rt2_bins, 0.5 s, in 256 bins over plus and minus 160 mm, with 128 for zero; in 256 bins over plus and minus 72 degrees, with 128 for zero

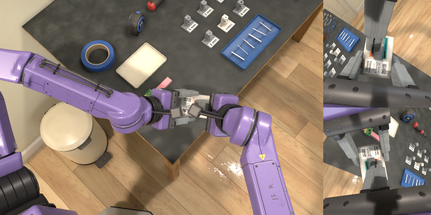R 549 163 169, 5 66 -75, 61 57 55, 1. L 532 189 140, 77 -21 -60, -60 -56 -57, 59. Camera 314 -30 910, 18 32 -93, 79 -61 -5

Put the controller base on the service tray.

0 125 126 133 128 128 128 255 128 128 128 128 128 128 121
